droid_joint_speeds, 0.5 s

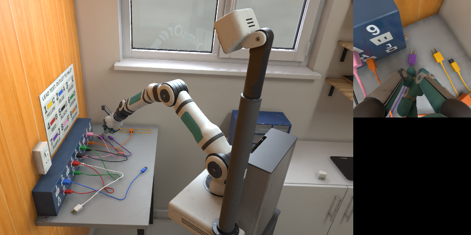R joints 9 51 75 -141 -21 -90, 858 -74 65, 62 12 -78, -50 -71 -50, 23, tips 0 24 108, -23 9 80, 14 20 147, 4 -9 127, -23 -8 147. Torso joints 672. Base. Camera -285 824 944, 51 -71 -48, -80 -60 5

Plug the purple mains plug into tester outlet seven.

[-0.02, 0.29, -0.37, -0.10, -0.08, 0.12, 0.82, 0.000, 0.000, 0.000, 0.000, 0.000, 0.000, 0.000, 0.000, 0.000, 0.000, 0.000, 0.000, 0.000, 0.000, 0.000, 0.000, 0.000, 0.000, 0.000]
